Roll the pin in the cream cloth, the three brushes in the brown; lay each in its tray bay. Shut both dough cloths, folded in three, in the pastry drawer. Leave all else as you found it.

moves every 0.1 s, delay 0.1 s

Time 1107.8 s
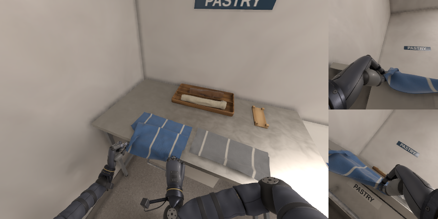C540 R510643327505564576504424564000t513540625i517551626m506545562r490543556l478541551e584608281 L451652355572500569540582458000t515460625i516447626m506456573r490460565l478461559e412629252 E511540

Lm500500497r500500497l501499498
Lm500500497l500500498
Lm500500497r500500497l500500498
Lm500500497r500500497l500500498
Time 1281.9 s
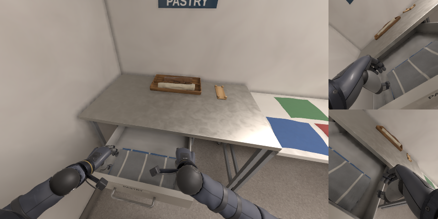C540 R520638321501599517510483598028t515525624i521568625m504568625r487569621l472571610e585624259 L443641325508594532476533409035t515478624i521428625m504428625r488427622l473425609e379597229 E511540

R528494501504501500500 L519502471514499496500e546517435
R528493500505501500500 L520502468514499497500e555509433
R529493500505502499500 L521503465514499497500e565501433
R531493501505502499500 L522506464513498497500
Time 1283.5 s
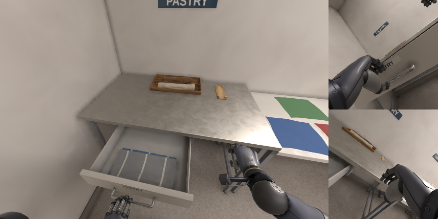C540 R576627322509589546517454587028t515525624i521568625m504568625r487569621l472571610e629597227 L465666287515564575487577438035t515478624i521428625m504428625r488427622l473425609e443602178 E511540

R503500500501500500500
hold
hold
L500501502
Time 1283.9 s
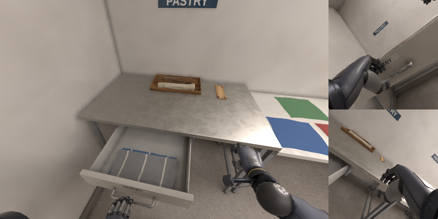C540 R577627322509588547517453586028t515525624i521568625m504568625r487569621l472571610e631595225 L465668287515564575487577437035t515478624i521428625m504428625r488427622l473425609e441604179 E511540

L501504504e494505504
R500500500 L501506507e492508507
L502507509e494509509
L502508510e495510509
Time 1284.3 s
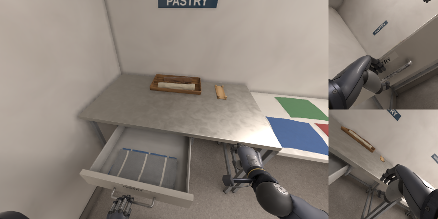C540 R577627322509588547517453586028t515525624i521568625m504568625r487569621l472571610e631595225 L465670290515564575487577437035t515478624i521428625m504428625r488427622l473425609e440606181 E511540

L502508509499501499500
L501506507
L501504506e496505506
Le497503504
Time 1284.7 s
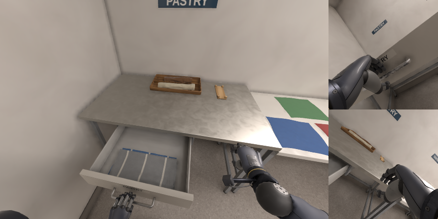C540 R577627322509588547517453586028t515525624i521568625m504568625r487569621l472571610e631595225 L466673293516565575487576437035t515478624i521428625m504428625r488427622l473425609e438610184 E511540

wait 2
L500500500
Lt500496500i500504500m500504500r500505499l500504500
Lm500505500r500506499l500505500
Lt500496500i500504500m500505500r500506500l500505500
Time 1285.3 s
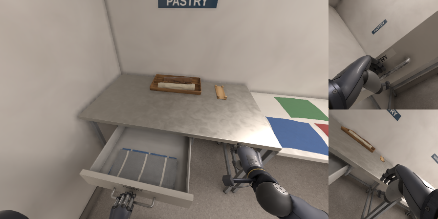C540 R577627322509588547517453586028t515525624i521568625m504568625r487569621l472571610e631595225 L466673294516565575487576437034t515477624i521429625m504428625r488428622l472426609e437611185 E511540

Lt500497500i500504500m500505500r500505500l500505500
Lt500497500i500504500m500505500r500504500l500505500
Lt500497500i500504500m500505500r500505500l500505500
Lt500497500i500505500m500505500r500505500l500505500
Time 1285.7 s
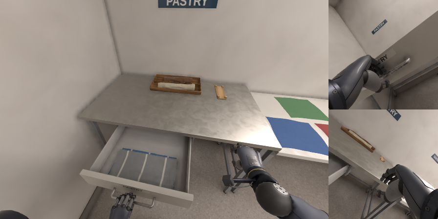C540 R577627322509588547517453586028t515525624i521568625m504568625r487569621l472571610e631595225 L466673294516565575487576437023t515473624i521434625m504435625r488436621l472433609e437611185 E511540

Lt500497500i500504500m500505500r500505500l500505500
Lt500497500i500505500m500505500r500505500l500505500
Lt500496500i500505500m500505500r500505500l500505500
Lt500496500i500505500m500505500r500505500l500505500
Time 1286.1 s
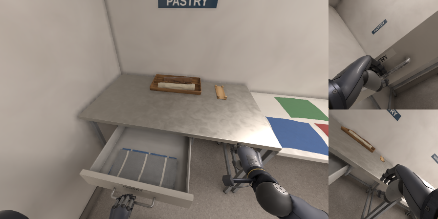C540 R577627322509588547517453586028t515525624i521568625m504568625r487569621l472571610e631595225 L466673294516565575487576437014t515470624i521439625m504441625r488442622l472439609e437611185 E511540

Lt500496500i500505500m500505500r500500499l500505500
Lt500498500i500505500m500501499r500499499l500505500
Lt500501500m500500499
Lt501489497i499505498m500505498r500501500l501503500
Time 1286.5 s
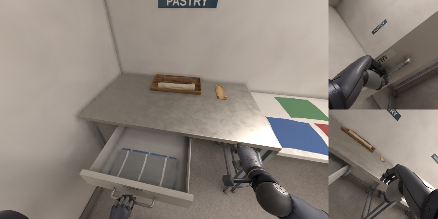C540 R577627322509588547517453586028t515525624i521568625m504568625r487569621l472571610e631595225 L466673294516565575487576437007t515467624i521444626m504445626r487443621l472446609e437611185 E511540

Lt502478492i499511495m500508497r500502499
Lt503471487i499515492m500510495r501503499
Lt503473488i499515493r501503499l500502499
Lt503473488i499515493m501510495
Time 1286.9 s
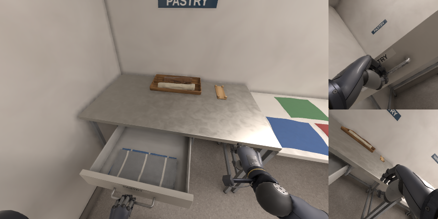C540 R577627322509588547517453586028t515525624i521568625m504568625r487569621l472571610e631595225 L466674294516565575487576437002t516464624i521446625m503446625r488443621l472448609e437611185 E511540

hold
hold
L500499500500499499500
L501499503501499499500
L502499507
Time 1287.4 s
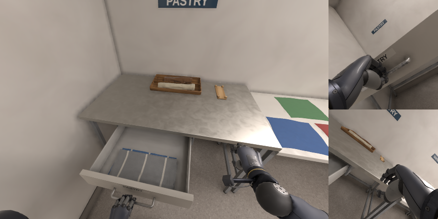C540 R577627322509588547517453586028t515525624i521568625m504568625r487569621l472571610e631595225 L466674294516565575487576437002t516464624i523447625m504447625r488444621l472448609e437611185 E511540

L503499511
L503498516i497511495m501506497r500502499l501502500
L504498520t503472488m500504499
L505498524i498509497
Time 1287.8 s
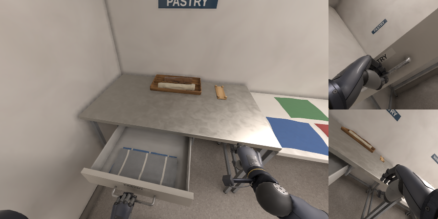C540 R577627323509588547517452586028t515525624i521568625m504568625r487569621l472571610e631595226 L467674298515564575487576437000t516464624i521450623m504450624r488446620l473449609e438613187 E511540

L505498525
L505498526l501503499
L505498526m501503498
L505498526
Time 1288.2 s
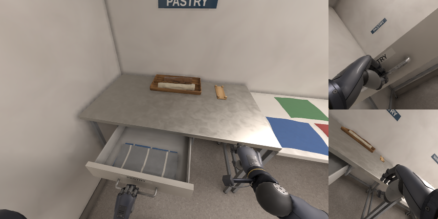C540 R577627323509588547517452586028t515525624i521568625m504568625r487569621l472571610e631595226 L469674307515564575486577437000t515464624i520450624m504451624r488446620l472449609e440617192 E511540

L505498526
L505498526
L505498526i500508496
L505498526
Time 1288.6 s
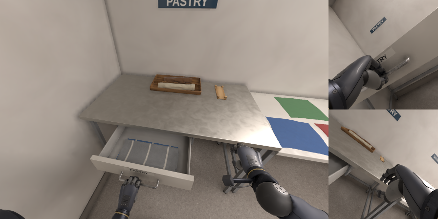C540 R577627322509588547517452586028t515525624i521568625m504568625r487569621l472571610e631595226 L471674316515564575486577437000t515464624i520450624m504451624r488446620l472449609e441622198 E511540

L505498527
L505498527
L505498526t503472488e499511520
L505498526m500502499e499511520
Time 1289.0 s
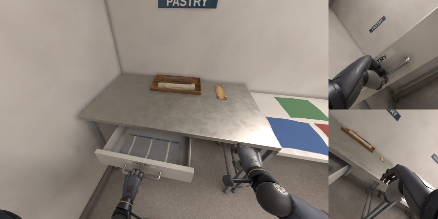C540 R577627322509588547517452586028t515525624i521568625m504568625r487569621l472571610e631595226 L473674325515564575486577437000t515464624i519450624m504451624r488446620l472449609e443627205 E511540

L505498526e501510520
L505498526i501507497l500503499e503510520
L505498526r500501500e503509520
L505498526e503509521
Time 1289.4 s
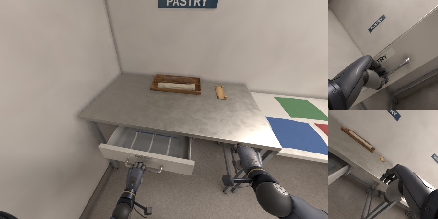C540 R577627322509588547517452586028t515525624i521568625m504568625r487569621l472571610e631595226 L474674334515564575486577437000t515464624i521450624m504451624r488446620l472449609e443630212 E511540

L505498526e503508521
L505498526i499506497r500502499e504507521
L505498526e504507522
L505498526e504506522
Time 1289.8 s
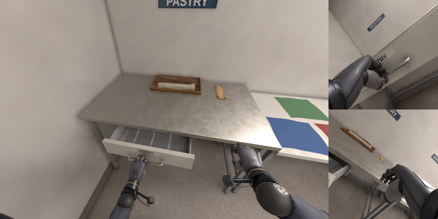C540 R577627323509588547517452586028t515525624i521568625m504568625r487569621l472571610e631595226 L476674343515564575486577437000t515464624i521450624m504451624r488446620l472449609e445634220 E511540

L505498526t502472488e504506522
L505497526l501503499e504506522
L505497526e503505522
L505497526e504504523
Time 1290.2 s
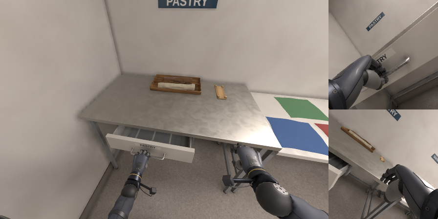C540 R577627322509588547517452586028t515525624i521568625m504568625r487569621l472571610e631595226 L478674352515564575486576437000t515464624i521450624m504451624r488447620l472449609e447636228 E511540

L505497525i499506498e504503523
L505497524e503503522
L504497522e503502520
L504497520r500502499e503501518
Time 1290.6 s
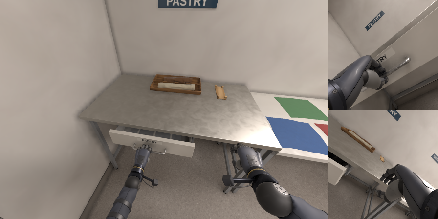C540 R577627322509588547517452586028t515525624i521568625m504568625r487569621l472571610e631595226 L480674361515564575486577437000t515463624i520450624m504451624r488447620l472449609e449637236 E511540

L503497518e503501516
L503497516m500502499e502501514
L503497514e501501512
L502497511e501500510
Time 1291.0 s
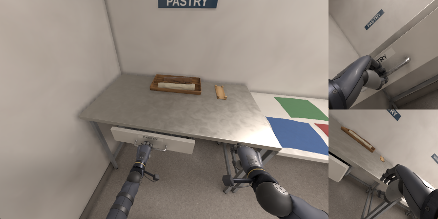C540 R577627322509588547517452586028t515525624i521568625m504568625r487569621l472571610e631595226 L481674366515564575486576437000t515464624i520450624m504451624r488447620l472449609e450638242 E511540

L501497509e501500508
L501497507e500500506
Le500500505
Li500505498
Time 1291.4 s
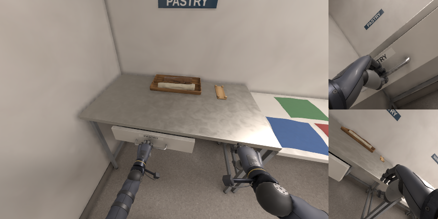C540 R577627322509588547517452586028t515525624i521568625m504568625r487569621l472571610e631595226 L481674368515564575486576437000t515464624i520450624m504451624r488447620l472449609e451638244 E511540

Lr501503499
Ll500503499
L501497507500499498500
L502497510
L502497511t502472487m500501499
L501496511l501504499
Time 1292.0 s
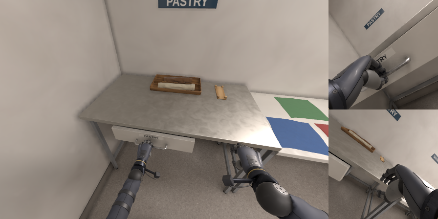C540 R577627322509588547517452586028t515525624i521568625m504568625r487569621l472571610e631595226 L482674369514565575487576437000t515464624i520450624m504451624r488447620l472448609e452638245 E511540

L501496510500500497500
L501496510
L501497509501500498500i500504498
L501497509
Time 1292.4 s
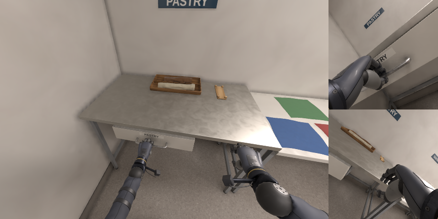C540 R577627322509588547517452586028t515525624i521568625m504568625r487569621l472571610e631595226 L482674371515565575487576436000t515464624i520450624m504450624r488447620l472448609e452638247 E511540

L501497509r500503498
L501497509
L501496508
L501496508
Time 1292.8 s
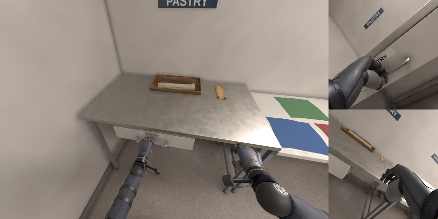C540 R577627322509588547517452586028t515525624i521568625m504568625r487569621l472571610e631595225 L482674373515564575487577437000t515463624i521449624m504450624r488447620l472448609e452638249 E511540

L501496508t502473488
L501496508i500504499
L501496507
L501496509
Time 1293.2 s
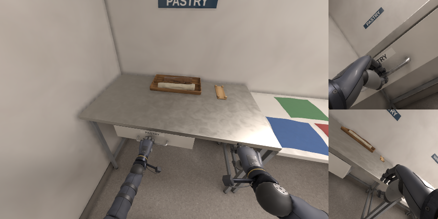C540 R577627322509588547517452586028t515525624i521568625m504568625r487569621l472571610e631595225 L483674375515564575487576437000t515464624i521449624m504450624r488447620l472448609e452637251 E511540

L501497510
L502497511m500501500l501504499
L500501501500500500500t503472488i499510495m500505498r500499501l501502500
hold
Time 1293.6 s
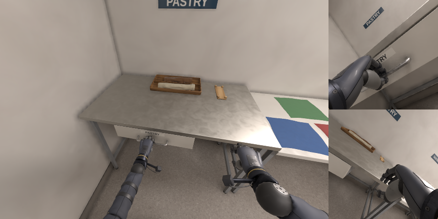C540 R577627323509588547517452586028t515525624i521568625m504568625r487569621l472571610e631595226 L483674376514565575487576437000t515464624i521451624m504451624r488448619l472449609e453637253 E511540

Lt503474488i499511494m501505497r500501500
Lm501503498r500501500l501505498
hold
hold
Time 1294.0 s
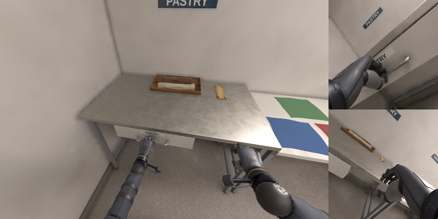C540 R577627322509588547517452586028t515525624i521568625m504568625r487569621l472571610e631595225 L483674375513565575486576437000t516462623i522451623m505453623r488447620l472447610e453637251 E511540

Lt501487495i498505498m500501499l500502499
Lt500499500i500499500m500500501l500500501
Lt500501500i500498500m500498500r500498500l500498500
Lt500502500i501497500m500497500r500496500l500498500
Lt500503499i501496500m500496499r500495500l500498500
Lt500507500i501490501m500489500r500491501l498488500
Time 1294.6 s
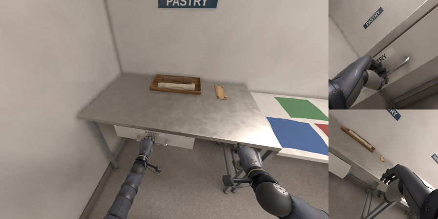C540 R577627322509588547517453586028t515525624i521568625m504568625r487569621l472571610e631595225 L483674375514565575486576437000t515465624i522449623m505451623r488445620l473445610e453637251 E511540

Lt500517501i500481502m500479502r500488501l500481499
Lt500517501i500482502m500482502r500484501l500480499
Lt500511501i498485501m500486501r500487500
Li498492500m499491500r500491500l500493500
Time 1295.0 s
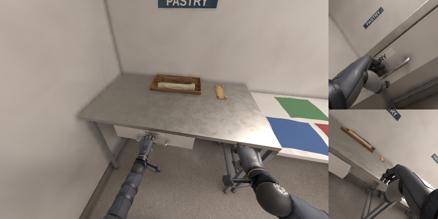C540 R577627322509588547517453586028t515525624i521568625m504568625r487569621l472571610e631595225 L483674376515565575487576437032t515479624i523432625m505432625r488432621l472428610e453637252 E511540

Lm499492500
Li499497500m499492501
L500499501i499497500m500493501
Lm500493501
